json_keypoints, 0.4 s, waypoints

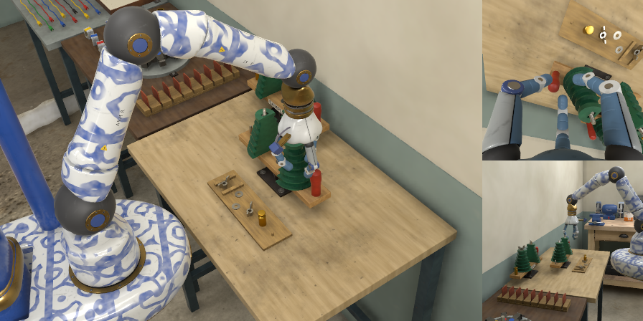R 509 97 162, 1 0 -100, -20 98 0, 39, tips 0 -27 146, 23 13 146, -24 14 147. Base. Camera 257 -822 1040, 10 74 -67, 97 -21 -10
{"arm": {"points": [508.0, 98.0, 281.5, 514.6, 68.8, 161.7, 502.9, 126.2, 161.4], "thumb": [0.0, -27.3, 146.4], "index": [23.5, 13.4, 146.4], "middle": [-23.7, 13.9, 146.7]}, "base": [0.0, 0.0, 0.000]}

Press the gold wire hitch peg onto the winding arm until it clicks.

{"arm": {"points": [424.9, 89.8, 217.3, 420.2, 68.8, 97.3, 429.9, 110.8, 97.3], "thumb": [0.0, -22.8, 147.0], "index": [20.3, 11.2, 147.0], "middle": [-21.1, 12.1, 146.7]}, "base": [-0.2, 0.5, 0.000]}
